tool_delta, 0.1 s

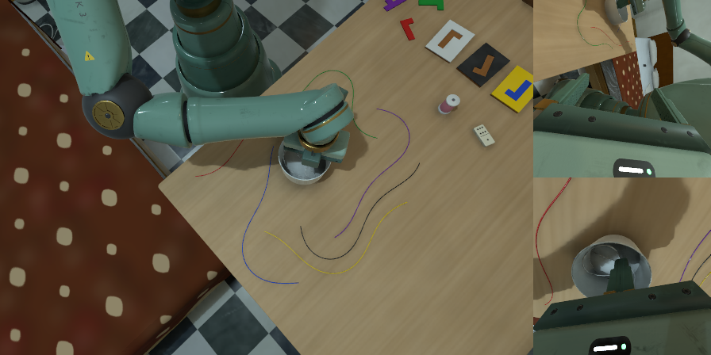R 49 628 210, 0 100 0, 96 0 -27, 0. L 135 476 629, -55 43 -71, -63 -78 1, 110. Camera 666, -7 96 26, 100 8 0

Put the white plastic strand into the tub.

R491494506500500510500 L500501500
